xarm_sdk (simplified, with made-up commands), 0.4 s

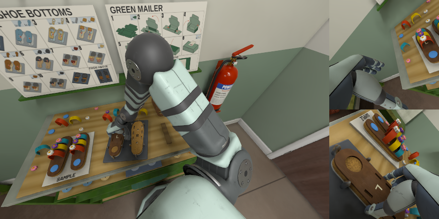R 478 -46 924, 2 -1 -100, 64 77 1, 42, tips 12 4 105, 13 80 107, 6 37 53, -8 36 47. L 449 358 1105, 0 0 -100, -100 0 0, 81, tips 13 10 103, 18 -89 104, 3 -89 105, -11 -90 102. Base. Head -41 49. Camera 113 -50 1454, 49 -43 -76, -66 -75 0
right.set_servo_cartesian([478.4, -45.6, 924.3, 179.6, 1.0, 140.2])
right.set_gripper_position(445)
right.move_thumb(11.9, 4.0, 105.0)
right.move_index(13.5, 80.3, 106.5)
right.move_middle(5.7, 37.3, 53.1)
right.move_ring(-8.4, 36.3, 46.8)
left.set_servo_cartesian([448.6, 357.9, 1105.3, 179.9, -0.1, -90.0])
left.set_gripper_position(850)
left.move_thumb(12.6, 10.3, 103.3)
left.move_index(17.8, -89.0, 104.3)
left.move_middle(3.4, -89.5, 105.3)
left.move_ring(-10.6, -90.1, 102.1)
base.move(0.0, 0.0, 0.0)
head.move(-41.2, 49.2)

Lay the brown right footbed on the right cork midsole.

right.set_servo_cartesian([478.7, -45.6, 928.2, 179.5, 1.0, 140.4])
right.set_gripper_position(458)
right.move_thumb(12.0, 2.5, 105.0)
right.move_index(13.5, 81.3, 106.5)
right.move_middle(5.7, 36.8, 53.4)
right.move_ring(-8.4, 36.4, 46.8)
left.set_servo_cartesian([448.5, 357.8, 1105.5, 179.9, 0.0, -90.0])
base.move(-0.1, 0.1, 0.0)
